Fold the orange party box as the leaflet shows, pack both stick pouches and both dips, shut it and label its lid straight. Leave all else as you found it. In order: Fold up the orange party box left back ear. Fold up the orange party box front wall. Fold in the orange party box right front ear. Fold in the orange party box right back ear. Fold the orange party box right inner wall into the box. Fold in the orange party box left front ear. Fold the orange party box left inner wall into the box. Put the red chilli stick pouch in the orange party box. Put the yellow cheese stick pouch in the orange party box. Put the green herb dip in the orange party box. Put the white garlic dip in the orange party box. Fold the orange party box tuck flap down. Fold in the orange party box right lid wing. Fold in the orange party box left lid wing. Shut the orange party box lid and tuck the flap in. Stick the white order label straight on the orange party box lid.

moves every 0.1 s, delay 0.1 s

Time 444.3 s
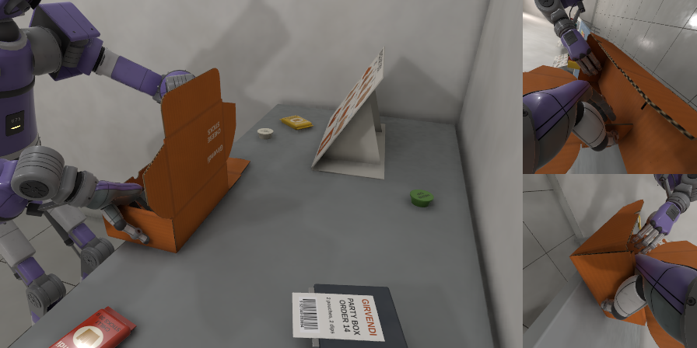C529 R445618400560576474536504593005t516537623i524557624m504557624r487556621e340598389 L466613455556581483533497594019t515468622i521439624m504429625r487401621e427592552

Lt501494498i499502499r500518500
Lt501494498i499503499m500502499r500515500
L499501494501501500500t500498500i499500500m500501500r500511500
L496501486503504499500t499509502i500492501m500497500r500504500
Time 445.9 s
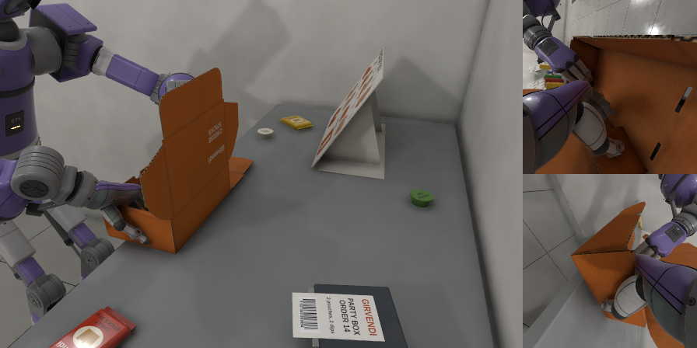C529 R445618399559576473536504593005t516537623i521557624m504556624r488555620e341598389 L467614436559579482555477580048t515487624i521424625m504424625r487423622e432586530

L496496503499497502500t499495499
L490487509497493505500
L490482512495490509500
L494482512496488511500
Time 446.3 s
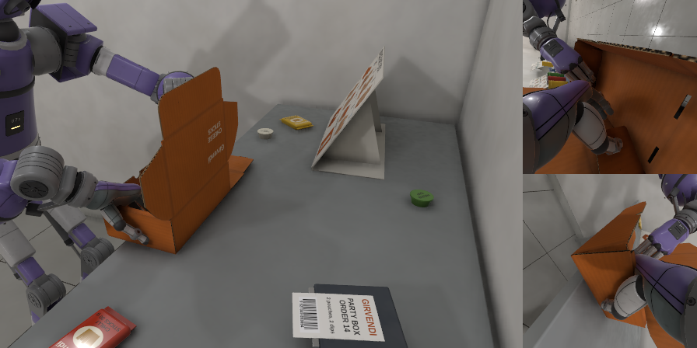C529 R445618399560576474536504593005t516537623i521557624m504556624r488555620e340598389 L464610439556581483551483584043t515482624i521424625m504424625r487423622e432586533

L496483512497488513500
L497484514498488514500
L495485518499488514500t500501501
L493486522500488514500t501501501
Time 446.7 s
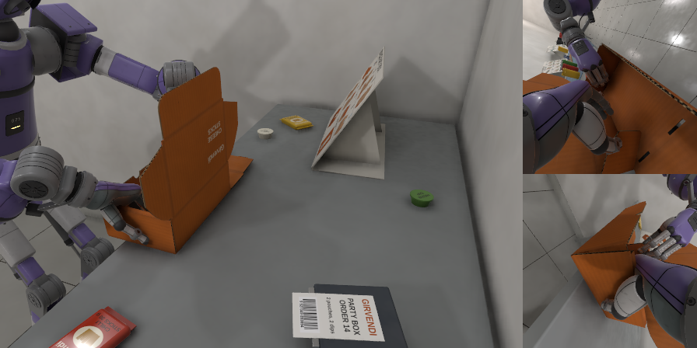C529 R445618399560576474536504593005t516537623i521557624m504556624r488555620e340598389 L461604445542590488537495593043t514481624i521424625m504424625r487423622e433585537

L491488522500488513500
L490489521500487513500
L486491517499486512500
L482494511498485510500
